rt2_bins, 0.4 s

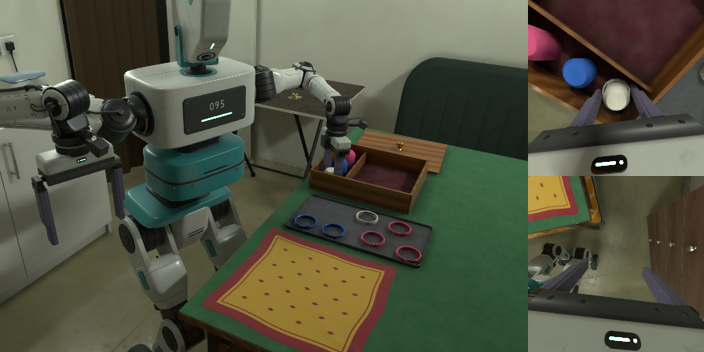R 277 -426 228, 0 0 -100, 0 -100 0, 128. L 228 412 24, 0 0 -100, 90 -44 0, 69. Base. Camera 1089 -714 766, -64 61 -47, 68 74 3

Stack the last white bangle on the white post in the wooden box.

0 128 128 128 128 128 128 0 128 128 149 128 128 128 118 128 128 128
